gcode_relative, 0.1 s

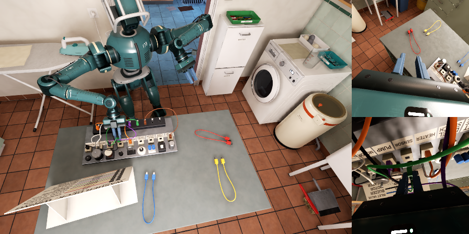R 504 -319 109, 52 -22 -83, 39 92 0, 13. L 491 178 307, 69 18 -70, 27 -96 1, 28. Base. Camera 1022 -324 968, -45 35 -82, 53 84 6

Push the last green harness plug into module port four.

T1 G91 G1 X0.4 Y-0.9 Z-7.0 A0.0 B0.0 C0.0 S0.1
